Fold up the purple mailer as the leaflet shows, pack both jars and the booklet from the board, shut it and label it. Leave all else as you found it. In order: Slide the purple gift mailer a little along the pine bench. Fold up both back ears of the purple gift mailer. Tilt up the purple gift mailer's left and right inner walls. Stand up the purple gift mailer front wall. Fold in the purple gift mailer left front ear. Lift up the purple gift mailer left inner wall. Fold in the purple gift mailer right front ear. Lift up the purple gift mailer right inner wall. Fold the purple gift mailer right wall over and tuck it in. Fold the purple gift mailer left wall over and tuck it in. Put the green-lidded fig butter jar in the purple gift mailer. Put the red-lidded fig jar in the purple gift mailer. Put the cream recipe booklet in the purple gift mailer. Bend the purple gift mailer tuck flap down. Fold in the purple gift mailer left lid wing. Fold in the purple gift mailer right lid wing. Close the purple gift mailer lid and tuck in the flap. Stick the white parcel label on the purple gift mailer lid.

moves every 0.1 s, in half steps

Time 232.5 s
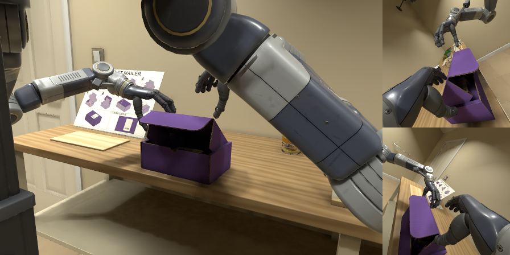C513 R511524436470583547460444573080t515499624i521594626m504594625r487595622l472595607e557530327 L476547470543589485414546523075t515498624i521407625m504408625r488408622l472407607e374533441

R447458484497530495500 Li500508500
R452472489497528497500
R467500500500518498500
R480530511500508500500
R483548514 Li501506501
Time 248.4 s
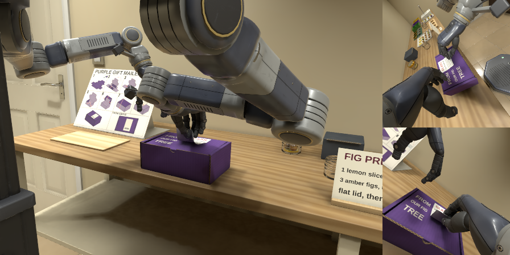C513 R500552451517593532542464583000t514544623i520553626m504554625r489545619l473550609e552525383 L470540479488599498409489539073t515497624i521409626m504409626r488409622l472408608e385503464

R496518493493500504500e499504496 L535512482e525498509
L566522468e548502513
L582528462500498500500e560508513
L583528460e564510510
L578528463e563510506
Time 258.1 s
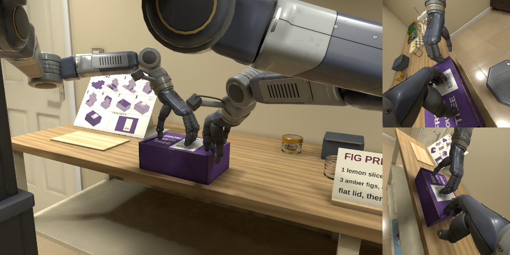C513 R516558429496598518474482595047t514516624i521577625m504577625r488578622l473580610e572504333 L489556453490599498409491540073t515497624i521410625m503409624r488409622l472408608e396510464

L466516442
L495514446
L535514463e544496510
L548512505
L546508549m501492502
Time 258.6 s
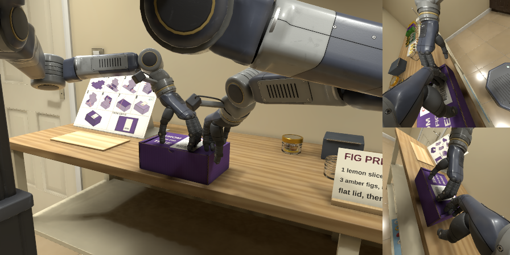C513 R516558428497598518474482595048t515516624i521577625m503579625r488578622l473580610e572504333 L493556445489599497409491541068t515497624i523411626m505417624r488410621l472408608e399511464

L542508574m500491502
Rm502507503 L544508584i498497500m499489502r499498500
Rm502506503 L541510579i500499500m499490502e549482507
Rm502505503 L536510574m498490502
Rm502504503 L519512553m498491503
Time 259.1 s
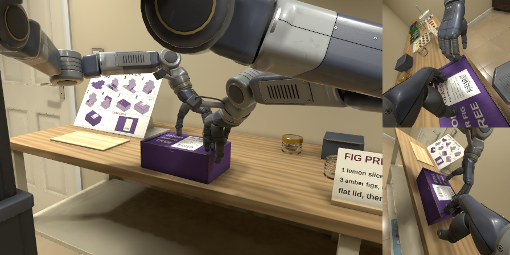C513 R517558428497598518474481595050t515516624i521577625m503583626r488578622l473580610e572505332 L503555463490599497409492541073t515497624i521409625m507409624r487408621l472408608e411508466

Rm502503503 L499514529m497493502
Rm502502503 L471514527m497494502r500501500
Rm502501503 L449516537m496497502
Rm501500503 L438516541e457500500
Rm501499503 L439516539m495509503e461494501
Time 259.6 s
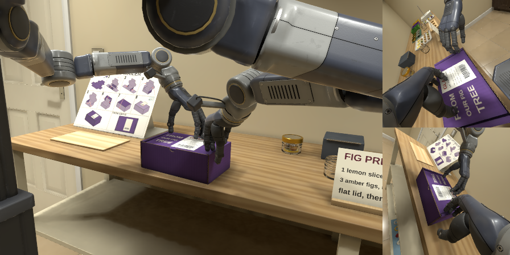C513 R517558429497598519474481595049t515516624i521577625m504582626r488578622l473580610e572505332 L495555471491600497409493541083t515497624i521409625m505389625r487409621l472408608e405509466

Rm501499502 L459516526m496513503e480496501
Rm501498502 L478514509m497518503
L474516477m498520502
Rm501497503 L461518448m500522502
L451518431m502523502
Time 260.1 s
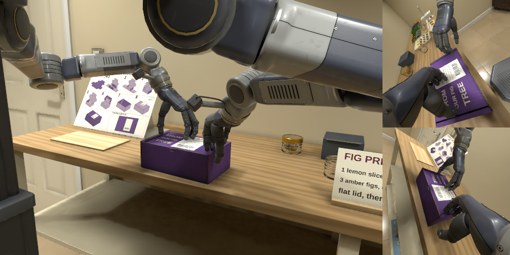C513 R517558429496598518474481595048t515516624i521577625m504580625r488578622l473580610e572505333 L489555467492600498408494540079t515497624i521409625m498397625r487409621l472408608e396511464

Rm501497503 L450518425m503522500e456508488
L450518426m504522500e460502489
Rm501497503 L455516430m503514499
Rm501496503 L471512455m503507500r501499500
Lm502504500
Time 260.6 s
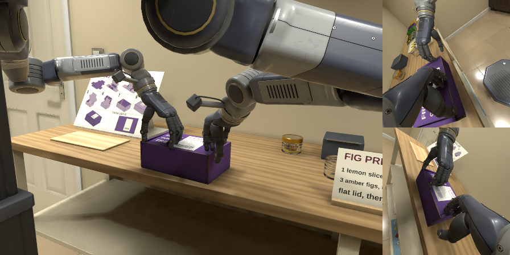C513 R517558429497598518474481595048t515516624i521577625m504580625r488578622l473580610e572505333 L478557450490600498408492539066t515497624i520408625m503424624r487409621l472408608e385514460

Rm501496503 Lm502492501
Rm501496503 Lm501488501
Rm501496503 Li501502500m500491501
Rm501496503 Lm500490501
L497492497m499488501r501500501
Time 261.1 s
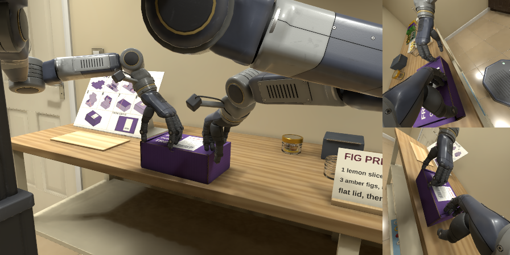C513 R516558429497598518474481595048t515516624i521577625m504579625r488578622l473580610e572505333 L478556450490599498409492540068t515497624i521409625m505419624r487409621l472408608e385513460

L497464497t500498500i500504500m499487501r501502501l500501501
R503510493m501496502 L494444501500498502500t500501500i500500501m500490500r500500501l500499500
R503484493i500501500m501497502r500501500l500502500e513458522 L483442506501494498500t500501500i500499500m500499500r499500500l501500500
R502458491t500499500 L464452513500486492500t500503500i500497500r499498499l500497499
R504436489t500501500i500500501m500498499r500499500l500500499 L442462518501476487500t500502500e422500465
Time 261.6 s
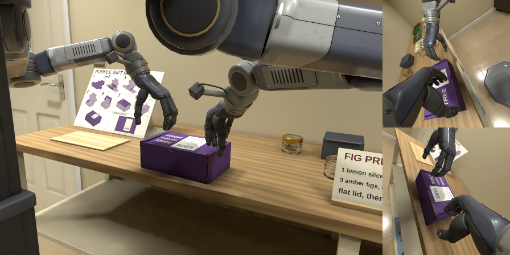C513 R518553429496599514474485595047t514515624i521578625m505576627r488579622l473581610e574498334 L474544452491600498406493535075t515497624i521409625m504407625r487409622l473407608e380509460

R512432473500500500500t501492500i500508500m499510498r500507500l500507500 L428470519500470484500t500502500i500497500m500500501r500497500l499498499e412508447
R528432454t501496500i500505500m499508498r500505500l500505500 L425472522502470483500t500501500i500499500m500501500r500499500
R542434443502500501500t500494500i500506500m499508499r500506500l500505500 L427474523502470483500t500502500i500498500m500498500r500498500l500498499
R548438442505500503500t500489500i500511500m500511500r500511500l500507498 L429476523500470484500t500501500i500499500m500499500r500499500l500498499
R535456457t500487500i500512500m500512500r500512500l500509497 L432474524500470484500t500503500i500497500m500497500r500497500l499495498
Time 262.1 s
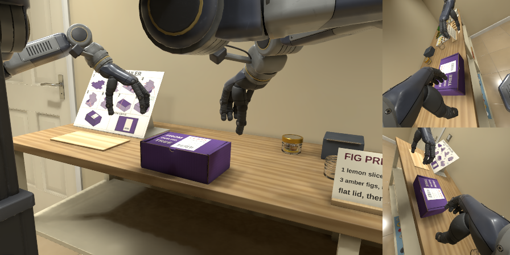C513 R527534416496598517475483595072t515504625i521591626m504590626r488591622l473592608e568478314 L453536459510599499401510503079t515500624i521406625m504406626r487405622l473408608e357515441

R514482480l500507497 L430476525502470483500e449522413
L447484519502478489500
L477494507
L496500501500500500500
L501500498500500500500
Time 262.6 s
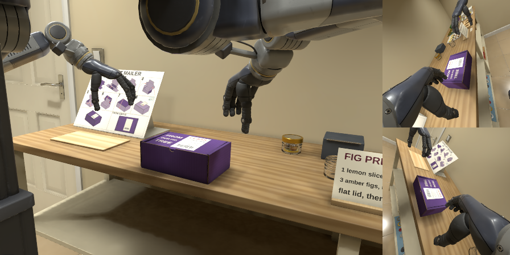C513 R528533415495599516474483595084t515497624i521596626m504596625r488596622l473594607e566477310 L445533463517598501402517491083t515503624i521404626m504404625r487403622l472403606e349518428

hold
hold
L498500499
R498498499
R495498497 L498500499
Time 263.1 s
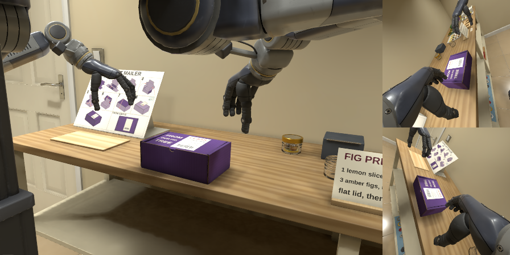C513 R528532415495599516474483595084t515497624i521596626m504596625r488596622l473594607e566477310 L445533462517598501402517491083t515503624i521404626m504404625r487403622l472403606e349518428

L499500496
hold
hold
hold
hold
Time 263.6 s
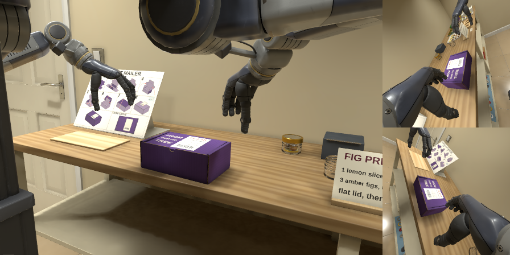C513 R528532415495599516474483595084t515497624i521596626m504596625r488596622l473594607e566476310 L445533462517598502402517491083t515503624i521404626m504404625r487403622l472403606e349518427

hold
hold
hold
hold
hold
